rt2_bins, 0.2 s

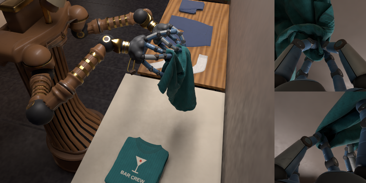R 782 -197 1483, 98 16 -13, -17 98 -9, 0, tips 0 -8 182, 116 0 177, 4 7 182, -116 0 177. L 828 -26 1409, 88 -34 -34, 22 92 -34, 12, tips 0 11 178, 15 -3 177, 2 -21 178, -16 -1 178. Base. Camera 888 -1068 2131, -19 67 -72, 96 28 0

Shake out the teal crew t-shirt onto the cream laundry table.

0 130 138 148 134 132 127 255 128 128 128 128 128 128 128 128 128 128 128 128 123 135 118 128 128 128 255 128 128 128 128 128 128 128 128 128 128 128 128 128 128 128
